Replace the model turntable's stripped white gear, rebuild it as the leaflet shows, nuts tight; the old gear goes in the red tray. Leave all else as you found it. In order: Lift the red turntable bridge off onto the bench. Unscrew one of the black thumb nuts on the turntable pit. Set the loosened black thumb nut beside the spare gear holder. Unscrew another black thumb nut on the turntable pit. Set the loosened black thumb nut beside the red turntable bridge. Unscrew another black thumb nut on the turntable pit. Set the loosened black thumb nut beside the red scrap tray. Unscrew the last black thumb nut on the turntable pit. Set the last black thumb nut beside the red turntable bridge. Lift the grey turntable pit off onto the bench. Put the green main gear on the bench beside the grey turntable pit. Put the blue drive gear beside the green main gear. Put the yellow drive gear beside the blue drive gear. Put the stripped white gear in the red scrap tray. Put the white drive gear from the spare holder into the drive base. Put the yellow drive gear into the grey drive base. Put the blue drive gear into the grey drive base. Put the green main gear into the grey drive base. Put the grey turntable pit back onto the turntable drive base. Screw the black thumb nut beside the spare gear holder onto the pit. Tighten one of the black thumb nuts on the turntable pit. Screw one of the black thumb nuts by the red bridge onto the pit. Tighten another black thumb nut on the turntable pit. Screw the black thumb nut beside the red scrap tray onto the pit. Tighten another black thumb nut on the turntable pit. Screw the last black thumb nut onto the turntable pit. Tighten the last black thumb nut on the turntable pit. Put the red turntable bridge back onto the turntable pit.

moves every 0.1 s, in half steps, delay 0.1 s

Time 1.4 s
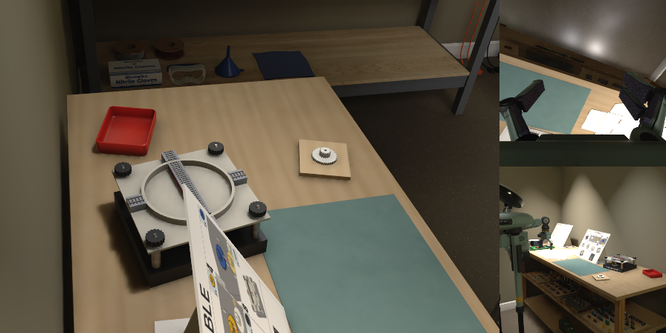C539 R628639349500600500555500417120e715598358

hold
B502498498
B507493494
B515486487
B523479480
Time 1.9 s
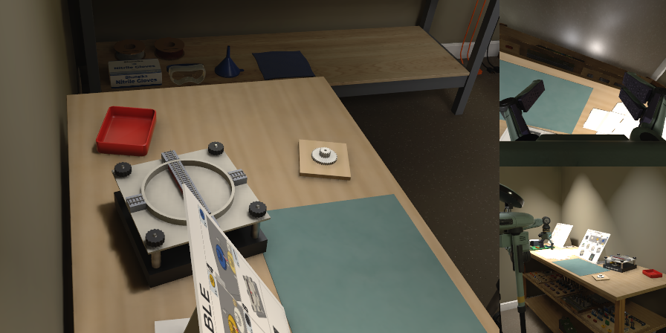C539 R624638350500600500555500416120e713598359

B530472474
B535466469
B540461464
B543457461
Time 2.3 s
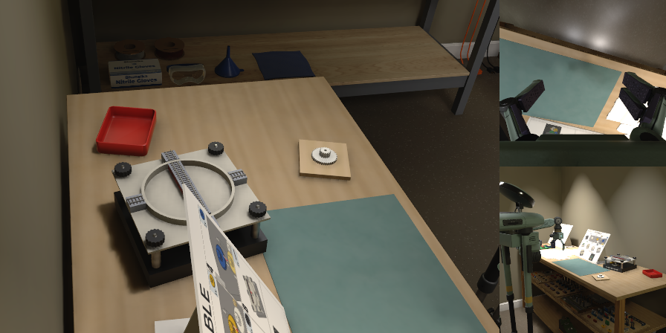C539 R599639362500600500548500412120e691598363

B545455459
B544456459
B544457460
B543458461
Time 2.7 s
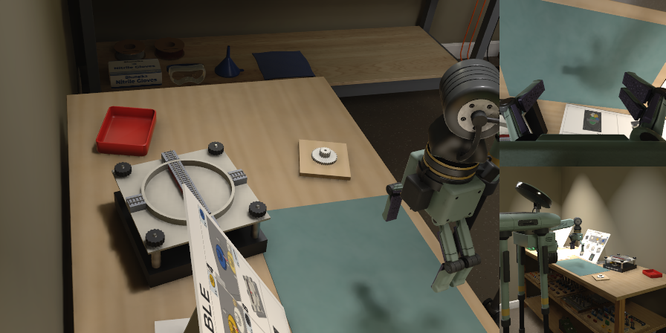C539 R562639384500600500537500407120e654598374

B541460464
B535465468
B529471473
B524477478
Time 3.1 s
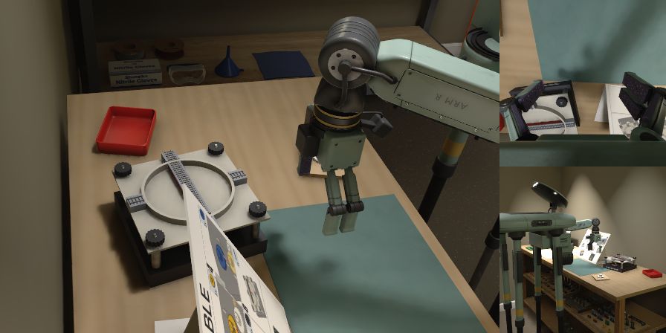C539 R532639407500600500528500404120e622597388

B517485485
B510491491
hold
hold
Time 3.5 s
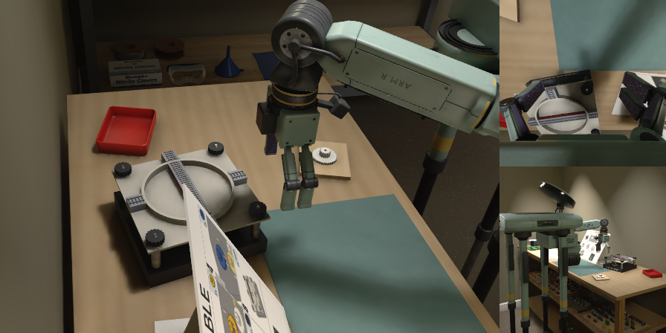C539 R522639416500600500524500403120e608597395

hold
hold
hold
hold
hold
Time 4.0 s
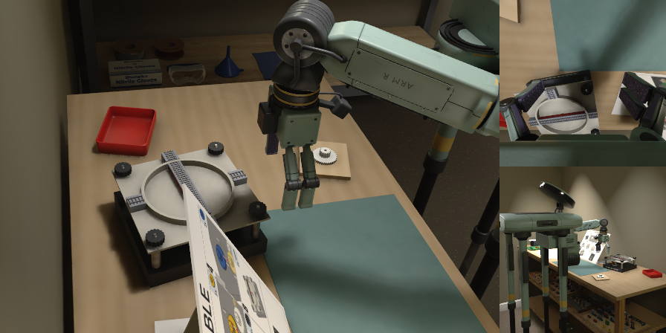C539 R522639416500600500524500403120e608598395

R492488501500488500460
R484478503500476500460
R478474503500466500460
R476476504500462500460
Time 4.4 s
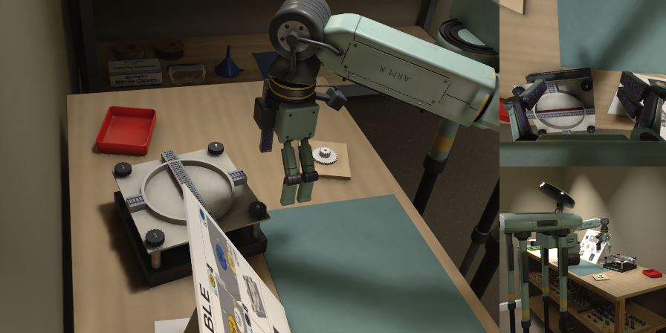C539 R520636417500600500534500406111e606596396

R472476505500460500460
R472478505500460500460
R472480505500460500460
R472482503500460500460e473488509
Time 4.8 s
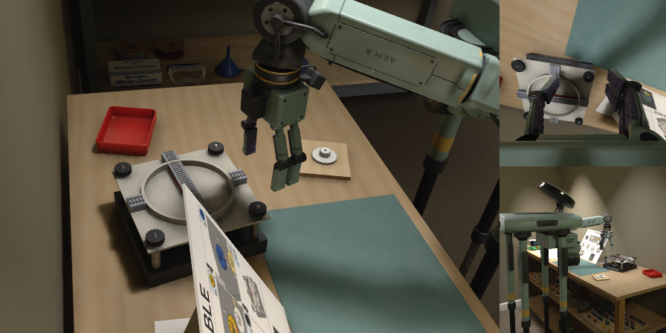C539 R514631417500600500560500420075e601590399

R470484504500460500468e468502504
R470488504500458500500e468502504
R468492506498460501500e471492509
R468494506498460501500
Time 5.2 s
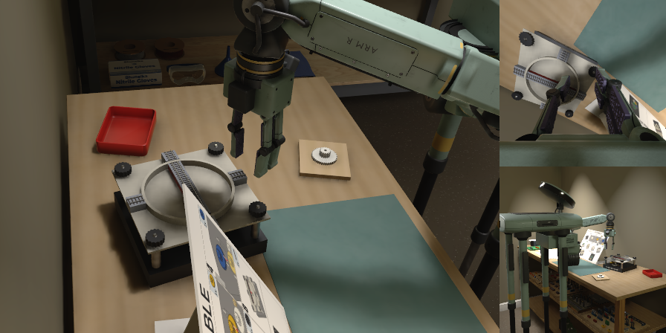C539 R508628418501600500580500440039e595589401

R466496505501462502500e466506505
R464498505501460502500e463514502
R464502505500460500500
R466502505498460501500
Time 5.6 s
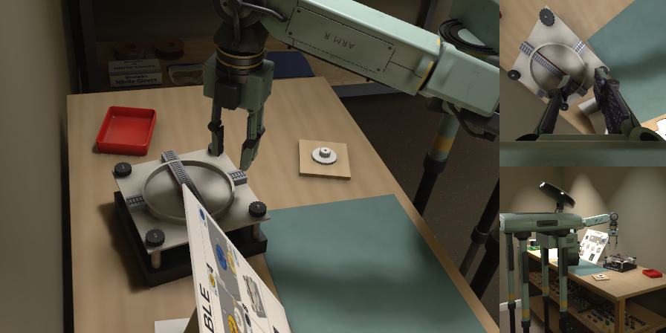C539 R501628419500600500594500465039e588589402

R466502505500460500500
R466502505500460500500
R464504505500460500500e470500512
R466506505499460503500e466516505
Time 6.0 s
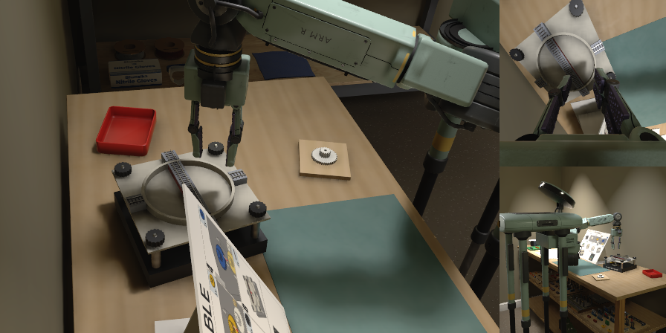C539 R494628420501600500600499493039e581588405

R466508505499460503500e468518504
R466508507500460500500
R472510505500460500500
R478512503500462500500
